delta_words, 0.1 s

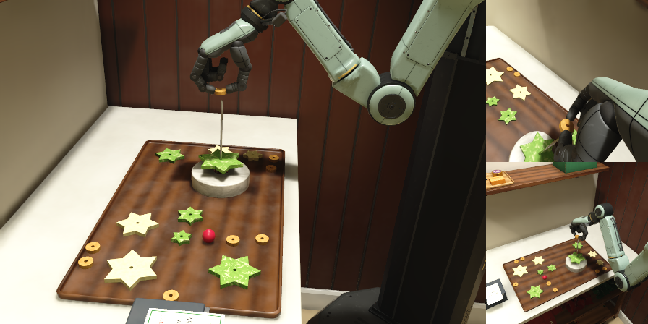R -37 386 1035, 0 100 -9, -100 -1 -5, 10, tips 22 35 128, 23 75 131, 8 52 85, -13 49 75. Base. Camera 624, 2 47 88, 100 -4 0

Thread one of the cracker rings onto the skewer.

R right 3 away 22 tipaway 1 ccw 1 close 1t500501500i500499500m500500500r500500500 B500500500
